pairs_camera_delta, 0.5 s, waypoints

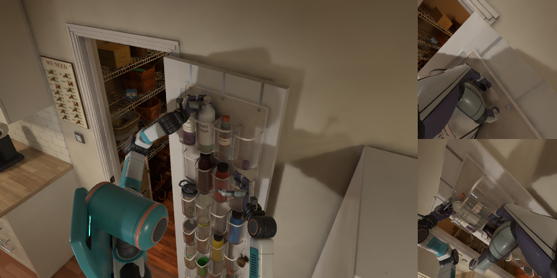R 74 162 1056, -82 -33 46, 57 -44 69, 93, tips 15 -10 122, 21 103 119, 4 105 123, -12 106 119, -28 102 98. L -11 -164 1199, 92 -19 33, 38 52 -76, 48, tips 15 -15 122, 24 -78 123, 6 -78 123, -8 -31 78, -18 -32 70. Camera 2395, 2 -83 -55

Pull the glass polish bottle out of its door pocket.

R: position x=-1 y=+0 z=-2 rotation rx=+0.0 ry=+0.1 rz=-0.1 thumb thumb_x=+0 thumb_y=+0 thumb_z=+0 index index_x=+0 index_y=+1 index_z=+0 middle middle_x=+0 middle_y=+0 middle_z=+0 ring ring_x=+0 ring_y=-1 ring_z=+0 little little_x=+0 little_y=+0 little_z=+1 | L: position x=-2 y=+0 z=-1 rotation rx=+0.1 ry=+0.2 rz=-0.1 grip=-14 thumb thumb_x=+0 thumb_y=-5 thumb_z=+0 index index_x=+0 index_y=+10 index_z=+0 middle middle_x=+0 middle_y=+10 middle_z=+0 ring ring_x=+0 ring_y=+0 ring_z=-1 little little_x=+0 little_y=+0 little_z=+0
